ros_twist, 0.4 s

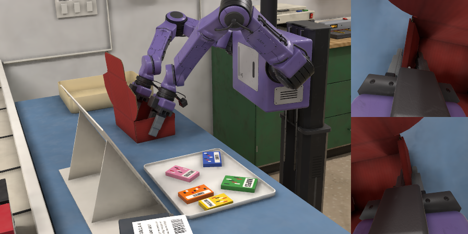R 567 -104 909, 48 11 -87, 22 -97 0, 14. L 521 91 911, 48 12 -87, 23 -97 -1, 34. Base. Camera 748 1532 1481, -20 -92 -34, -97 23 -5

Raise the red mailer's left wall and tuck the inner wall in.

right_twist: {linear: {x: 0.000, y: 0.000, z: 0.000}, angular: {x: 0.00, y: 0.00, z: 0.00}}
right_gripper: {position: 0.011}
left_twist: {linear: {x: -0.005, y: 0.016, z: 0.002}, angular: {x: 0.06, y: 0.02, z: 0.00}}
left_gripper: {position: 0.006}
cmd_vel: {linear: {x: 0.000, y: 0.000}, angular: {z: 0.000}}
